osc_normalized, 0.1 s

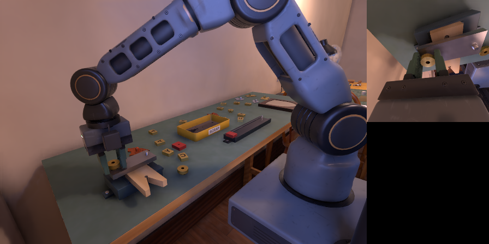R 381 376 72, -1 -1 -100, -11 -99 1, 29. Base. Camera -29 500 316, 71 -61 -35, -66 -75 -5

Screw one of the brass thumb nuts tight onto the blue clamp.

[0.000, 0.000, 0.000, -0.009, 0.002, 0.000, 0.66, 0.000, 0.000, 0.000]
